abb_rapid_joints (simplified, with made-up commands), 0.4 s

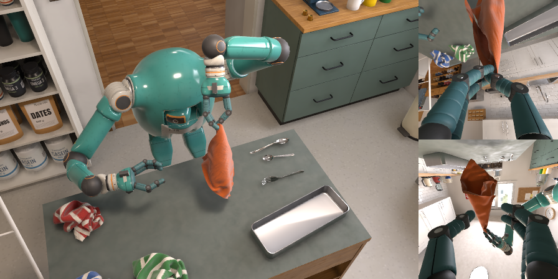R joints 39 53 11 109 132 -67 -145, 467 -177 1031, 12 99 0, -99 12 0, 46, tips 0 -32 146, 12 31 147, -12 31 146. L joints 156 53 -74 87 -79 94 137, 513 23 1261, 56 -15 -81, 37 92 9, 0, tips 0 1 143, 12 2 146, -12 -1 146. Torso joints 389. Base. Camera 1253 -253 2101, -62 21 -76, 33 95 -1
T_ROB_R: MoveAbsJ [39.1,52.8,11.1,109.3,131.6,-66.6,-144.7], v10, fine, tool0;
T_ROB_R: g_MoveTo 45.7;
T_ROB_R: Set_thumb [0.0,-32.0,145.7];
T_ROB_R: Set_index [11.5,30.6,146.6];
T_ROB_R: Set_middle [-11.5,30.9,146.3];
T_ROB_L: MoveAbsJ [155.6,53.3,-74.5,86.7,-79.0,93.6,137.4], v10, fine, tool0;
T_ROB_L: g_MoveTo 0.0;
T_ROB_L: Set_thumb [0.0,0.6,143.1];
T_ROB_L: Set_index [11.5,1.8,145.7];
T_ROB_L: Set_middle [-11.5,-1.0,146.1];
Set_torso [388.8];
Set_base [0.0,0.0,0.0];

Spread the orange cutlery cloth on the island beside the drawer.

T_ROB_R: MoveAbsJ [29.3,46.4,9.6,125.1,122.0,-45.2,-141.7], v200, fine, tool0;
T_ROB_R: Set_thumb [0.0,-32.0,145.8];
T_ROB_R: Set_index [11.5,31.1,146.7];
T_ROB_R: Set_middle [-11.5,31.2,146.5];
T_ROB_L: MoveAbsJ [155.7,53.3,-74.5,86.7,-79.0,93.6,137.4], v10, fine, tool0;
T_ROB_L: Set_thumb [0.0,-20.8,128.8];
T_ROB_L: Set_index [11.5,20.2,135.2];
T_ROB_L: Set_middle [-11.5,18.4,134.8];
Set_base [0.2,0.0,0.0];
